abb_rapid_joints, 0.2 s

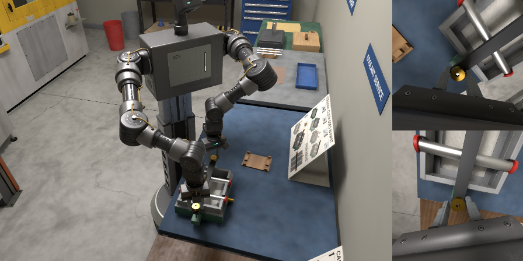R joints 80 20 -98 69 -76 -4 155, 595 -209 965, 0 0 -100, 30 96 0, 38. L joints 95 -10 -125 106 -54 -5 -161, 377 -8 966, 0 0 -100, -7 -100 0, 35. Torso joints 892. Base. Camera 1289 -518 1954, -71 33 -62, 44 90 -3
T_ROB_R: MoveAbsJ [80.2,20.4,-98.3,68.5,-75.8,-4.2,155.4], vmax, fine, tool0;
T_ROB_R: g_MoveTo 37.6;
T_ROB_L: MoveAbsJ [94.6,-9.9,-125.0,106.2,-54.3,-5.0,-161.2], vmax, fine, tool0;
T_ROB_L: g_MoveTo 34.5;
Set_torso [891.8];
Set_base [0.0,0.0,0.0];

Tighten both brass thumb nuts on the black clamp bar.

T_ROB_R: MoveAbsJ [80.1,20.6,-98.1,68.6,-75.7,-4.0,155.3], vmax, fine, tool0;
T_ROB_R: g_MoveTo 40.6;
T_ROB_L: MoveAbsJ [94.6,-9.9,-125.0,106.1,-54.3,-5.0,-161.3], vmax, fine, tool0;
T_ROB_L: g_MoveTo 40.4;
